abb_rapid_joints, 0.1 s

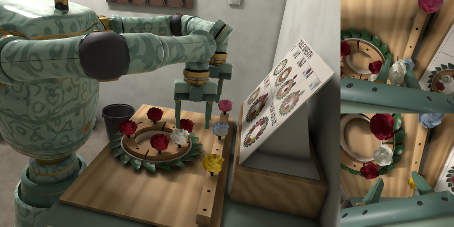R joints 115 15 -100 86 -117 109 -71, 539 -63 155, 3 -12 -99, 96 28 0, 70. L joints 108 30 -90 87 131 -105 1, 566 122 165, 1 -12 -99, 100 1 1, 32. Torso joints 229. Base. Camera 647 -760 523, -22 87 -44, 96 26 5
T_ROB_R: MoveAbsJ [115.4,15.5,-100.5,86.5,-116.5,108.5,-71.3], vmax, fine, tool0;
T_ROB_R: g_MoveTo 70.4;
T_ROB_L: MoveAbsJ [108.5,30.2,-89.8,87.3,131.1,-105.3,0.8], vmax, fine, tool0;
T_ROB_L: g_MoveTo 32.4;
Set_torso [228.6];
Set_base [0.0,0.0,0.0];

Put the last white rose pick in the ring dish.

T_ROB_R: MoveAbsJ [115.2,17.6,-103.4,81.1,-115.4,104.0,-90.8], vmax, fine, tool0;
T_ROB_L: MoveAbsJ [110.6,32.2,-91.0,99.5,131.8,-103.4,9.9], vmax, fine, tool0;
T_ROB_L: g_MoveTo 30.0;
Set_base [0.2,0.1,0.0];
